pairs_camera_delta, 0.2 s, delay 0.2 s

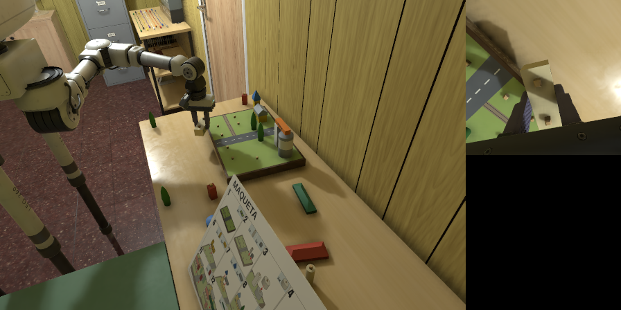R -118 -114 1128, 7 79 61, -97 -9 23, 33. Base. Camera 686, -8 -78 -62

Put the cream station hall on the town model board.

position x=+100 y=-55 z=+51 rotation rx=-1.4 ry=-18.9 rz=-15.3 grip=-33 | base forward=+0 left=+0 turn_left=+0.0
